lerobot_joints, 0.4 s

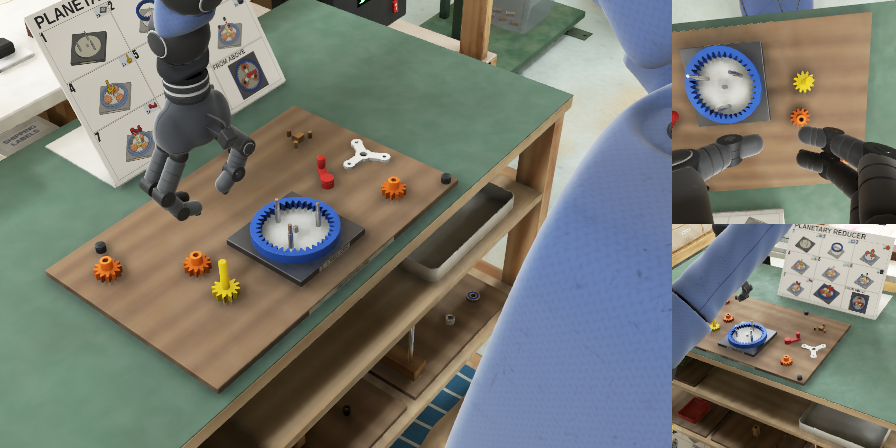R joints 120 12 -113 107 -66 23 96, 675 79 119, -1 0 -100, 3 100 0, 39, tips 0 -35 161, 15 25 160, -15 26 160. Torso joints 615. Camera -186 630 927, 55 -52 -65, -69 -72 -2
{"j1.pos": 119.6, "j2.pos": 11.6, "j3.pos": -113.4, "j4.pos": 107.3, "j5.pos": -65.6, "j6.pos": 22.8, "j7.pos": 96.3, "grip.pos": 25, "thumb_x.pos": 0.0, "thumb_y.pos": -35.4, "thumb_z.pos": 160.7, "index_x.pos": 15.2, "index_y.pos": 25.5, "index_z.pos": 160.1, "middle_x.pos": -15.2, "middle_y.pos": 26.1, "middle_z.pos": 160.2, "t1.pos": 615.3}

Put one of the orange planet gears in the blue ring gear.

{"j1.pos": 119.2, "j2.pos": 8.5, "j3.pos": -113.7, "j4.pos": 103.1, "j5.pos": -65.2, "j6.pos": 23.8, "j7.pos": 95.6, "grip.pos": 17, "thumb_x.pos": 0.0, "thumb_y.pos": -25.4, "thumb_z.pos": 158.3, "index_x.pos": 15.2, "index_y.pos": 22.1, "index_z.pos": 160.0, "middle_x.pos": -15.2, "middle_y.pos": 22.5, "middle_z.pos": 160.2, "t1.pos": 615.2}
